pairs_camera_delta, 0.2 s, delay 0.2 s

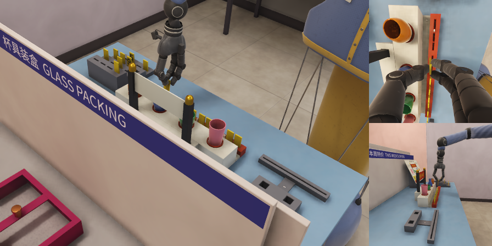R -59 -155 1406, -12 79 61, 65 -40 65, 0, tips 0 -12 176, 15 10 178, -15 10 178. Base. Camera 942, 6 -75 -65

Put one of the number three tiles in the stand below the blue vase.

position x=+37 y=+42 z=+2 rotation rx=-0.6 ry=-0.6 rz=-0.1 grip=+1 thumb thumb_x=+0 thumb_y=+9 thumb_z=-4 index index_x=+0 index_y=-7 index_z=-3 middle middle_x=+0 middle_y=-6 middle_z=-3 | base forward=+0 left=+0 turn_left=+0.0
